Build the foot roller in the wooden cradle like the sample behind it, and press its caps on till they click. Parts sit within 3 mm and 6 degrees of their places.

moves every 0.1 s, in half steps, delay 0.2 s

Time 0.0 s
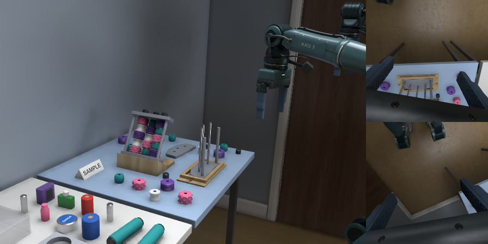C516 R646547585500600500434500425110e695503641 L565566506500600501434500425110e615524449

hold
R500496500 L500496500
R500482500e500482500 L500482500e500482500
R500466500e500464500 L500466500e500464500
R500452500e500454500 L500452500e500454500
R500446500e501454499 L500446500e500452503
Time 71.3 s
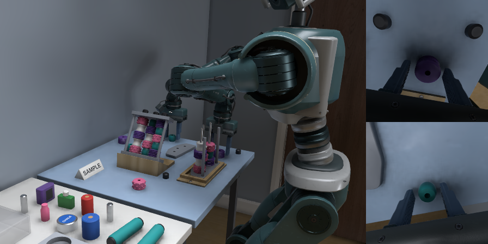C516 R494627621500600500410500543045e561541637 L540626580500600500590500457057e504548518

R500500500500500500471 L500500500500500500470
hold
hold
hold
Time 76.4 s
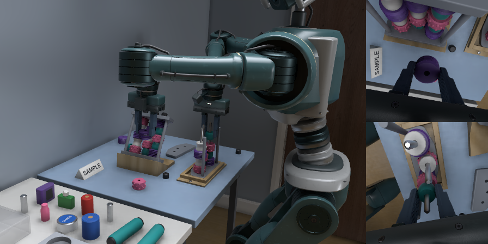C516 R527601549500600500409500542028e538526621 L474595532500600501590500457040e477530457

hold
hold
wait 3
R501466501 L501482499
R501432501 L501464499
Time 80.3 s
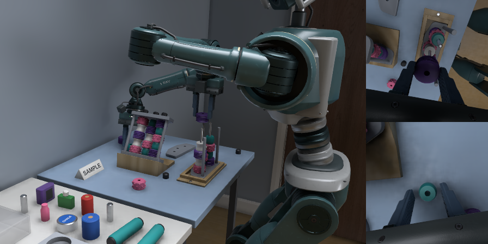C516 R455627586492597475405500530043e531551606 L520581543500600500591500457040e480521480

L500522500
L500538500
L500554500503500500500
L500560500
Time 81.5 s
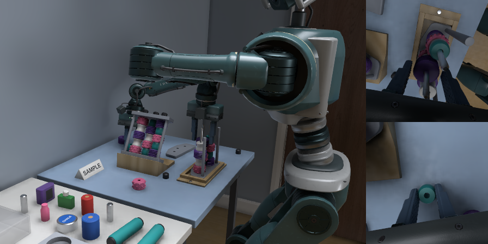C516 R455627586492597475405500530028e531551606 L521602542500600501591500458051e480531481

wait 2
R515478510 L500466500
R532454518500502500500 L497434495
R553436515 L485428468
R569432500500504500500 L470444434
R576430487e553448570 L455464412
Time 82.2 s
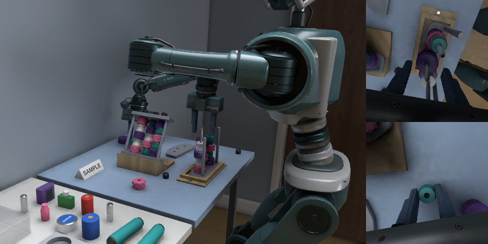C516 R461619588491597476405500531028e537546617 L520591540500600501591500458051e479526477

R576432477500504497500 L446484407499500499503
R576434468500504497500 L435506413
R574438461499504499500 L426524424
R574440456499504499500 L418542438
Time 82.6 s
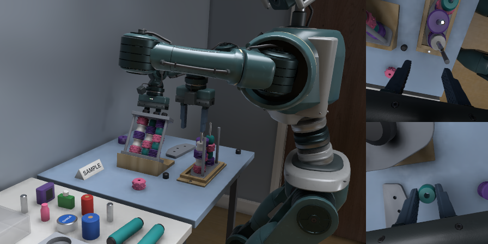C516 R475606584491597476406499534028e546538628 L510587523500600501591500458054e478523459

R573442450499504499500 L416554453
R570446445501504499500 L416564466
R569450440501504499500 L416572477500500500503
R565454435499504499500e503468500 L418578487e504528493
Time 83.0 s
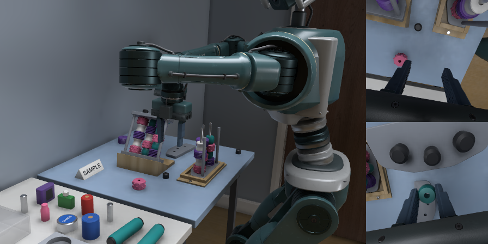C516 R491594574490596476407499537028e554531634 L492596511501600501591500458054e481528438

R565458432499504499500 L423580493
R563464425499504499500 L442570499
R559470424500504500500 L462558501
R547480432501504499500 L482532503
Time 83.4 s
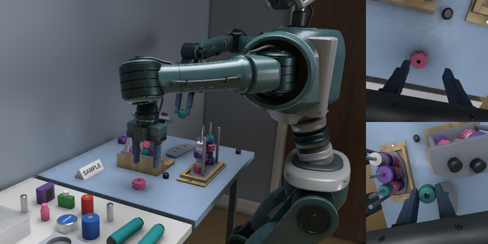C516 R505584560489597476408500540028e555524634 L475613507501600500591499458057e482535436

R531492447 L496512502
R515498471499502499500
hold
hold
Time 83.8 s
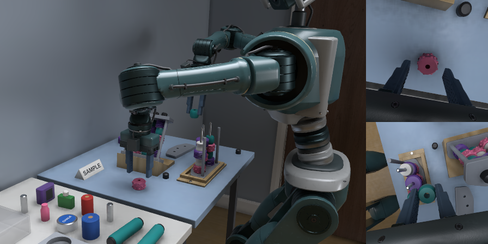C516 R513581547489597477409500542028e548521629 L472619507501600500591500458057e481539438

hold
R520504483 L498520496500502500500
R538506469 L498538493
R538508472 L500538494
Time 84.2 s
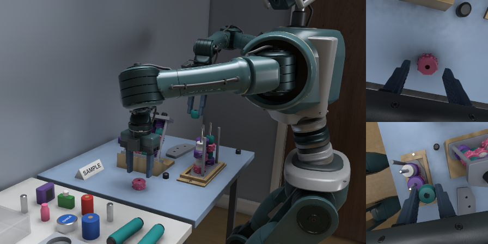C516 R515581545489597476410500543028e547521628 L472621507500600500590500457057e482539438

R524506481 L500524500500500500470
R512510492 L500512500
R504514496
R501518499
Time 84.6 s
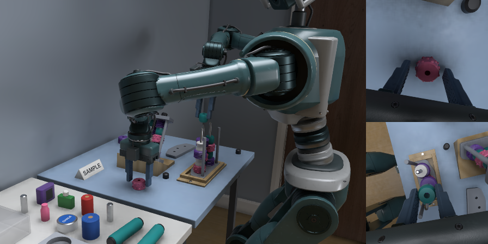C516 R521582541489597476410500543028e545521626 L472627507500600500590500457057e482542438

R500522500e497508497
R499538501e497514500
R500554500
R499550499
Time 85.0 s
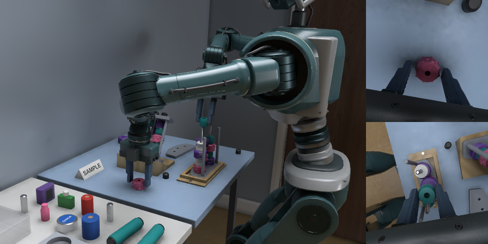C516 R521587541489597476410500543028e544523626 L472627507500600500590500457048e482542438

R500538500500500500511
R500520500
hold
hold
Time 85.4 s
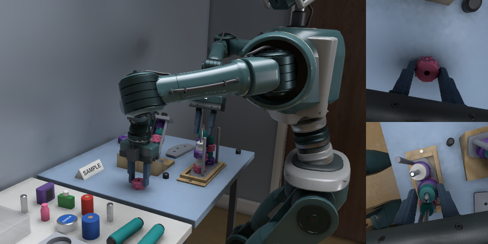C516 R521596541490597476410501543039e543528626 L472627507500600500590500457040e482542438

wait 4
R500466500500502500500 L503484503
R497436503499504501500 L509466505
R485430526499508501500 L518456513
R468446554499512501505 L528456520
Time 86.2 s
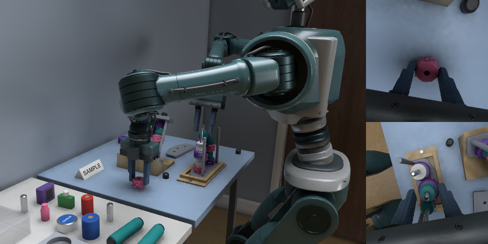C516 R521590541489596476410500544039e544525626 L473623507500600500590500457040e482541438

R449476575496516502500 L534456525
R440508583496516502507e555510541 L537460525e491478519
R434526583496516502500e546514530 L536460526
R433532582497518503503 L534460525500498500500
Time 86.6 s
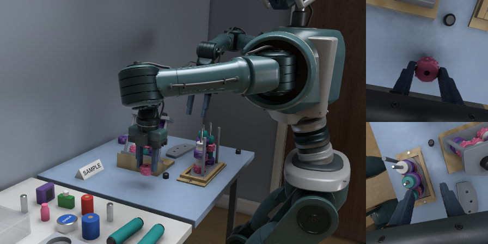C516 R513583553485596475415500552048e552523633 L478615511500600500590500457040e481538439

R431536578496518504500 L536460526
R430538577496518504504 L536460526500500500500
R428540575496520504500 L537462525
R425540573496520504500 L536462526
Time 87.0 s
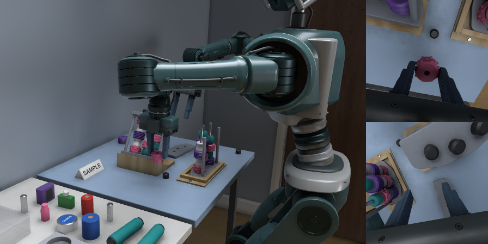C516 R497591573480595475423500564055e561528638 L487605518500600500590500457040e479533445

R422540570496520504500 L537460527
R422540567497520503500e482520490 L536460526
R419540565497520503500e472520483 L537460525
R417542560498518506500e468522479 L537462525
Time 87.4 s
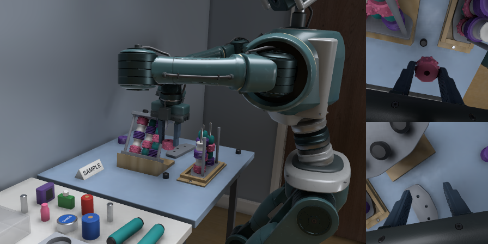C516 R483599587474593475432501573055e561533638 L494598523500600501590500457040e478531449

R417546558498518506500 L536464526
R414544555498518506500 L534460528
R411546549497518503500 L536460526
R412546542497516503500 L535462523499500501500
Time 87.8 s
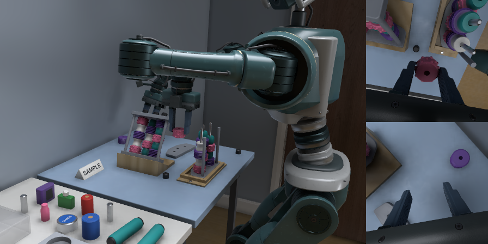C516 R466608600468592477442500582055e554538634 L502589528500600501590500457040e477526456

R427544526499514504500 L528468520
R444536512499514504500 L522476517
R467520501 L512486508
R487504497500504503500 L503496503
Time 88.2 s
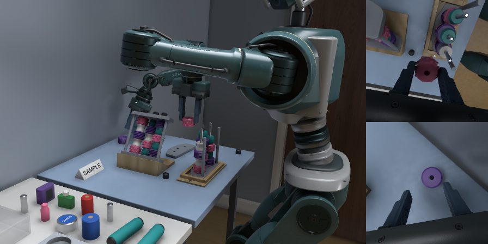C516 R449618609464591480452501588055e542546623 L509581533500600500590500457040e478522465

hold
hold
R491520498 L527502497
R484536494 L549504493
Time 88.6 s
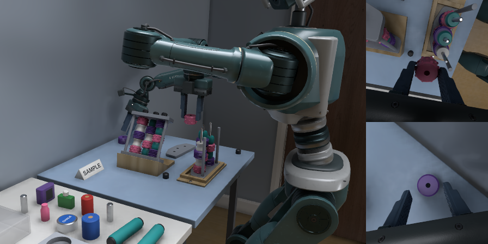C516 R447619609462591481454500589055e539548619 L510580534500600500590500457040e478521466

R487536491 L546504493
R491522495500500500472 L531504495
L515508498
R499502499 L506512500e500500503
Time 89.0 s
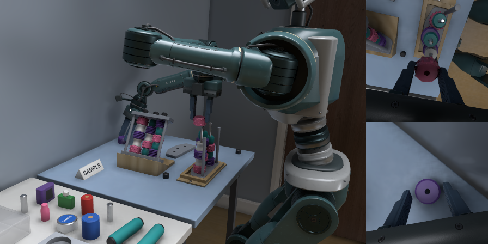C516 R444626608463591481454500589052e536552613 L519581533500600500590500457040e478521470

L501518501501500499500
L500524500
R499500501 L499538499
L500552500
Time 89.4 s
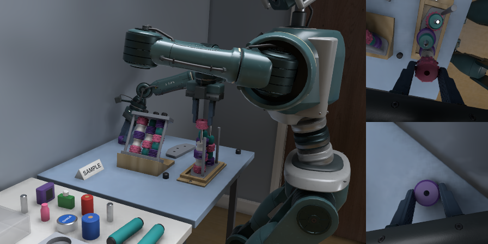C516 R444626608463591481454500589040e536553613 L519584533500600501590500457040e478521470

L501550501
L500536500500500500511
L500520500
hold
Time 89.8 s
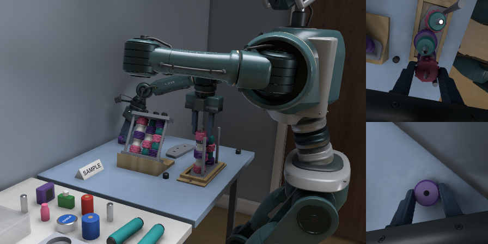C516 R444626608463591481454500589040e536553613 L519595533500600500590500457046e478528471

hold
hold
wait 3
R517476496500496500500 L496486496
R538452491500492500500 L490474494500500500497
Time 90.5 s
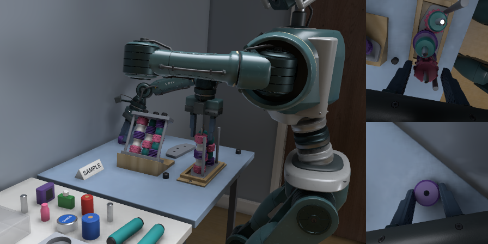C516 R444626608463591481454500589040e536553613 L519595533500600500590500457051e478528471

R558440477500488500500 L481472488
R570442457500484500500 L471478482500500500495
R575444449500482500500 L462484477
R576444447499480499500e544458544 L460490476499500501496
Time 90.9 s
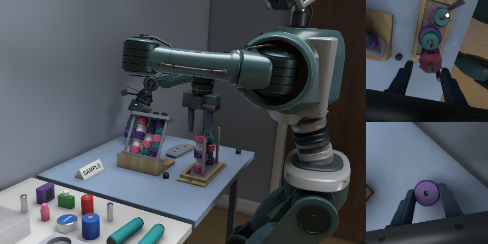C516 R455615602464591478447499585040e546545626 L515590530501600501590500457045e477525466

R576446444499480499500 L459494477
R577450443500480500500 L459498477500500500496
R579452441501480499500 L459502477
R577452443500478497500 L459504477
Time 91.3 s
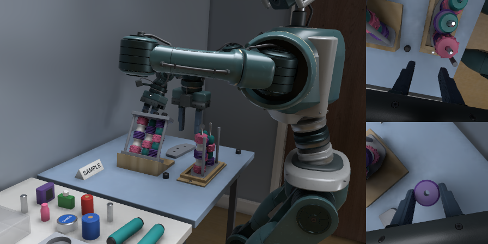C516 R468605592466590473437500578040e553538633 L507589526500600500590500457038e477524459

R577454443499478499500 L459504477
R579456441499478499500 L459506477
R579456441500478500500e521476513 L460508476
R579458441501478499500e518476510 L460510476500498500497
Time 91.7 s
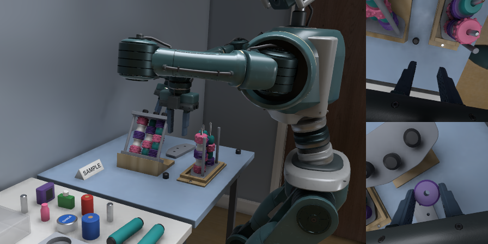C516 R485595579471590469426500567040e561533638 L498590521500600501590500457037e478525450

R580460443501480499500 L460512476
R581462441499480499500 L460512478
R583466442499482499500e510480504 L459512480
R582470444500482500500 L461512481
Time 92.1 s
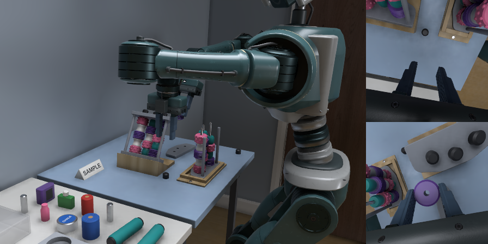C516 R504585565477591465416500554040e566528640 L489592515501600501591500458034e480526441

R571478453500484500500 L465510485
R555484465499486499500 L474506490
R529492483 L486502495
R510498495501496499500
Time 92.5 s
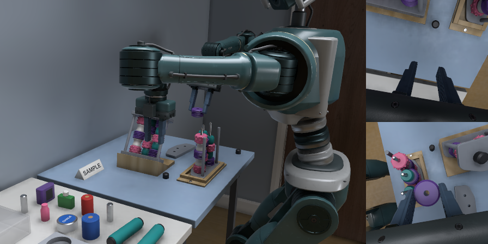C516 R517580555480591462411499545040e567525640 L482594512500600501591500458034e481528438

hold
R499500499500500500500
hold
R500500500
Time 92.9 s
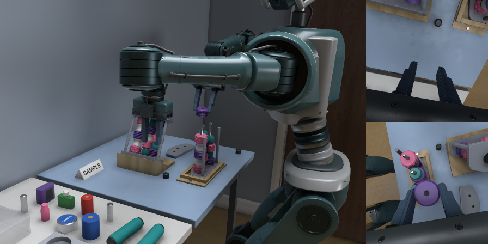C516 R520580554482591462409500543040e566525640 L481594511500600501591500458034e481528437

hold
hold
hold
L500500503
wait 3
R520504486
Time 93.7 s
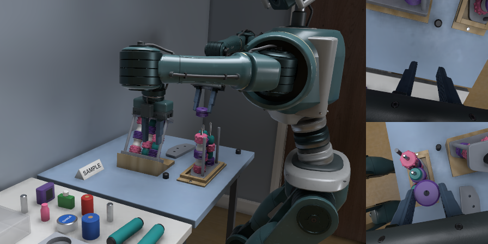C516 R520580554482591462410500543040e566525640 L481594512500600501591500458034e481528437

R539506473
R539506473
R526506483
R514510491
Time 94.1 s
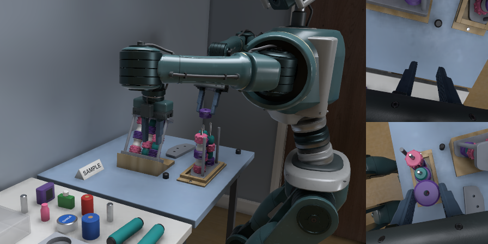C516 R525580550482591462410500543040e565525640 L481594512500600501591500458034e481528437

R504514496
R500518500e497504497
R500524500e499504501
R500538500
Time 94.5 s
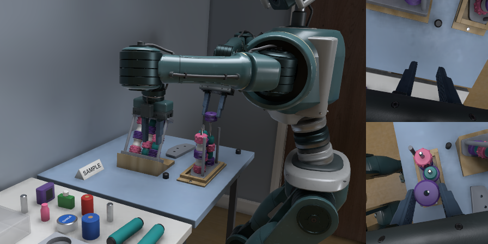C516 R527583548482591462410500543040e564526639 L481594512500600501591500458034e481528437

R500552500
R499550501
R500538500500500500511
R500520500
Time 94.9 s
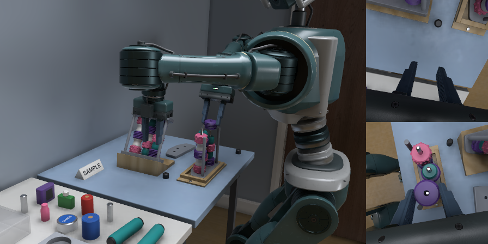C516 R527590548482591462409500542040e563530639 L481594512500600501591500458034e481528437

hold
hold
hold
hold
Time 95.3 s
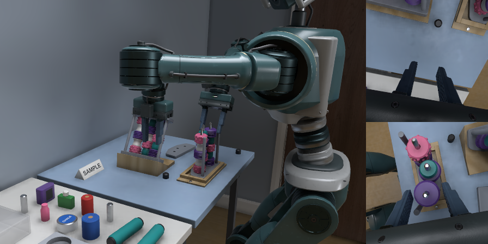C516 R527596548482591462409500542051e563533639 L481594512500600501591500458034e481528437

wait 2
R502472507501502499500 L506512508504484498500
R500450518503502500507 L517524517508468497500
R490464547504504498500 L523534523511458496500e496516507
R479494575505504497515 L523540525513454498500
R469522587505504497500 L523542528513452498500
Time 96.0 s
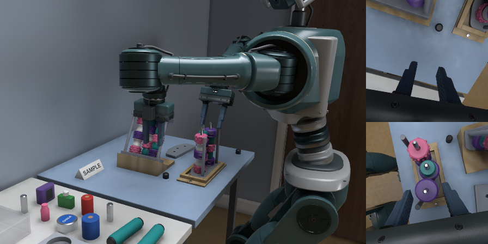C516 R527589551482591463410499543057e567529641 L483598514501600504596500473034e481531438

R464538583507506495511 L523542528514450499500
R459550576507506495500e519508506 L522542527514448502500
R456556571508506497500 L520542528514446502500
R453560565508506497500 L520542528514448502500
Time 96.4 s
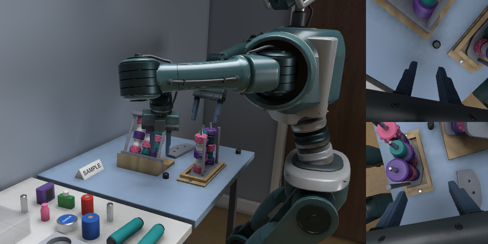C516 R522593567483593467412500547077e576530644 L487606519499599512600500504034e481535439

R451564558508506497500 L519542527513452503500
R448566553507506498500 L515536519512456505500
R450566547505504497500 L511526512510462504500
R460558539505504497500 L505514507506476502500e501514508
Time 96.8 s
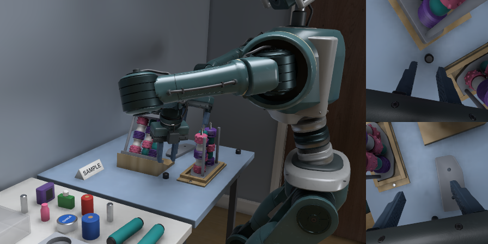C516 R512606581485595473414501550078e575533644 L491615525491598520591500541034e481544443

R472544529506504500500
R487524515503504500500
R496508504
R500500500
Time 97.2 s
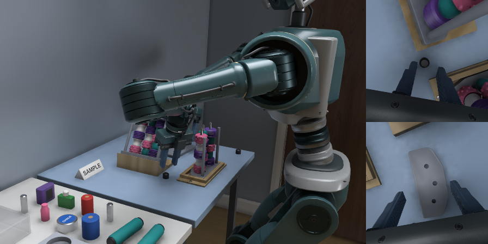C516 R504618590486596477415500553078e570538641 L493619527485596522582500557034e481548445

hold
hold
R500500500
hold
L501500499
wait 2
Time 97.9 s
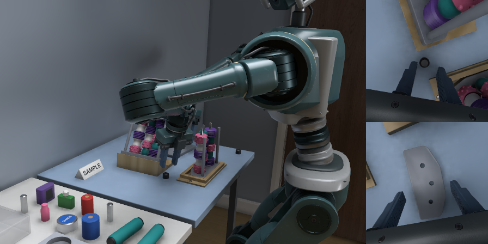C516 R503619591486596478416500554078e569538641 L493619526485596522582500557034e481547445

hold
R497526495 L493528502
R494550489e478518489 L489554504
R494550489e478516489 L489552504
R495532493 L493532505
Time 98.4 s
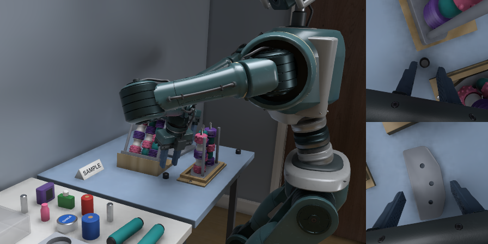C516 R503621591486596478416500554078e569539641 L492621526485596522582500557034e481549445

R500514497 L497514503
hold
R500500500
R500500500500500500472 L500500500500500500474
